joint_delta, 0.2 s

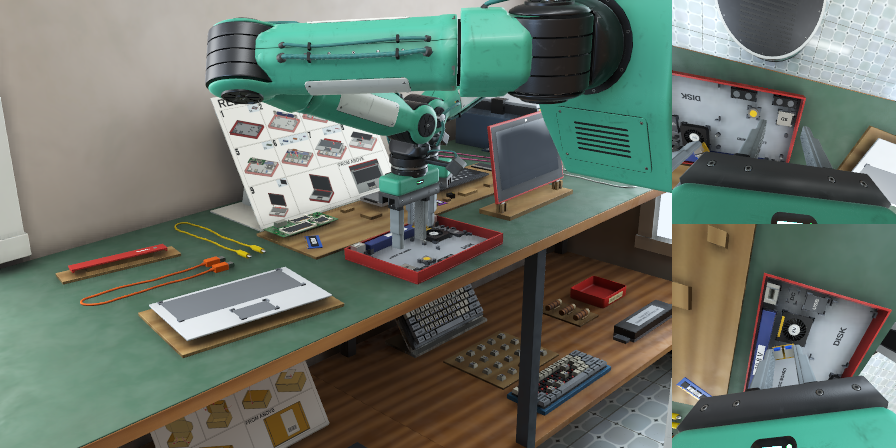R joints 82 14 -107 100 -102 72 152, 490 26 50, 1 1 -100, -89 -46 -1, 28. L joints 90 41 -119 128 71 -68 -86, 399 158 71, 0 1 -100, -5 100 1, 51. Torso joints 674. Base. Camera -519 1151 582, 70 -63 -34, -67 -74 -3

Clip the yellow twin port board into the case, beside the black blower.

R495502504505499504548491 B500500500
